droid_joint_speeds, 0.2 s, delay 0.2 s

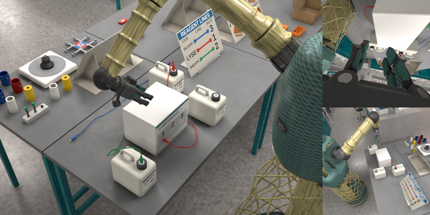R joints 131 31 19 99 -44 -91 7, 613 -381 360, -67 -23 -71, 32 -95 0, 46. Torso joints 814. Base. Camera 849 807 1396, -19 -72 -67, -97 26 0

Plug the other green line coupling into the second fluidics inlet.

[0.22, 0.42, -0.30, -0.10, 0.13, 0.40, 0.52, 0.59, 0.005, 0.000, 0.000, 0.00]
